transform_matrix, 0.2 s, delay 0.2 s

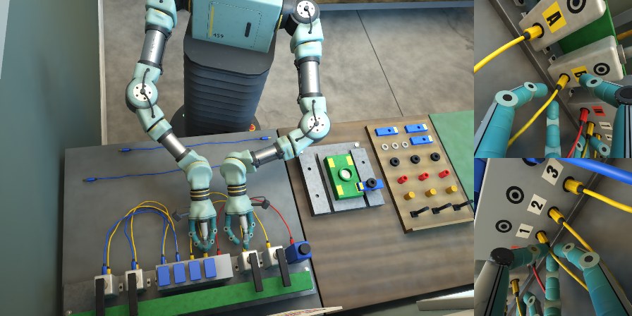R 765 36 41, 84 26 -48, -46 -14 -88, 7, tips 0 -15 144, 9 5 149, -8 4 149. L 729 151 41, 83 28 -48, 45 15 88, 38, tips 0 47 146, 15 -8 147, -15 -9 147. Base. Camera 979 19 1134, -44 6 -90, -13 98 13
right matrix: 0.295 -0.461 0.837 0.765 -0.955 -0.139 0.260 0.036 -0.003 -0.876 -0.482 0.041; gripper: 0.007; thumb: 0.000 -0.015 0.144; index: 0.009 0.005 0.149; middle: -0.008 0.004 0.149
left matrix: -0.321 0.452 0.832 0.729 0.947 0.155 0.282 0.151 -0.002 0.878 -0.478 0.041; gripper: 0.038; thumb: 0.000 0.047 0.146; index: 0.015 -0.008 0.147; middle: -0.015 -0.009 0.147
base: 0.000 0.000 0.000

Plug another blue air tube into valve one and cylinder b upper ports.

right matrix: 0.295 -0.461 0.837 0.765 -0.956 -0.139 0.260 0.036 -0.003 -0.877 -0.481 0.041; gripper: 0.025; thumb: 0.000 -0.032 0.147; index: 0.014 0.008 0.149; middle: -0.014 0.008 0.149
left matrix: -0.322 0.451 0.832 0.728 0.947 0.154 0.282 0.151 -0.001 0.879 -0.477 0.042; gripper: 0.039; index: 0.015 -0.009 0.147
